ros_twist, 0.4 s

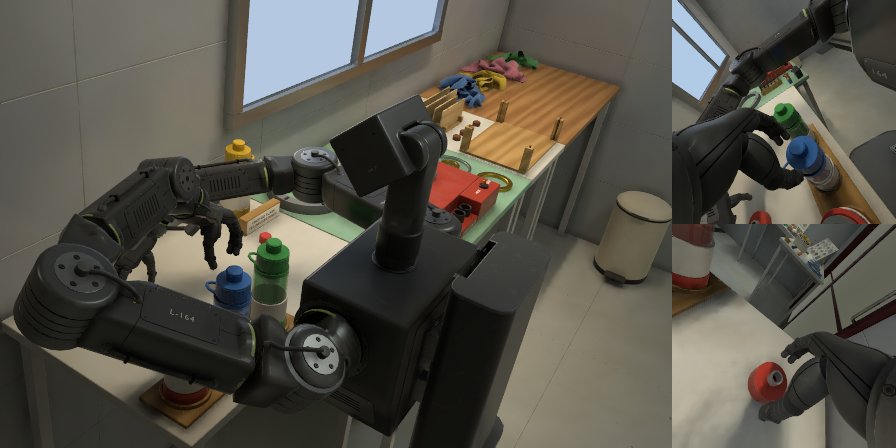R 565 20 874, -1 -1 -100, 10 99 -1, 69, tips 12 -1 104, 20 80 105, 5 80 105, -8 34 55, -18 33 50. L 348 29 1055, -16 -1 -99, -6 100 0, 42, tips 13 -12 104, 20 -67 105, 6 -67 105, -8 -34 54, -18 -33 47. Base. Camera -254 817 1736, 39 -77 -51, -85 -52 13

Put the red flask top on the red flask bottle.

right_twist: {linear: {x: 0.012, y: 0.021, z: -0.011}, angular: {x: 0.02, y: 0.00, z: 0.01}}
right_gripper: {position: 0.069}
right_thumb: {thumb_x: 0.000, thumb_y: 0.000, thumb_z: 0.000}
right_index: {index_x: 0.000, index_y: 0.000, index_z: 0.000}
right_middle: {middle_x: 0.000, middle_y: 0.000, middle_z: 0.000}
right_ring: {ring_x: 0.000, ring_y: 0.000, ring_z: 0.000}
right_little: {little_x: 0.000, little_y: 0.000, little_z: 0.000}
left_twist: {linear: {x: 0.016, y: 0.074, z: -0.012}, angular: {x: -0.11, y: 0.52, z: 0.46}}
left_gripper: {position: 0.081}
left_thumb: {thumb_x: 0.000, thumb_y: 0.038, thumb_z: 0.000}
left_index: {index_x: 0.001, index_y: -0.036, index_z: 0.001}
left_middle: {middle_x: 0.000, middle_y: -0.037, middle_z: 0.000}
left_ring: {ring_x: 0.000, ring_y: 0.000, ring_z: 0.000}
left_little: {little_x: 0.002, little_y: 0.001, little_z: 0.003}
cmd_vel: {linear: {x: 0.000, y: 0.000}, angular: {z: 0.000}}
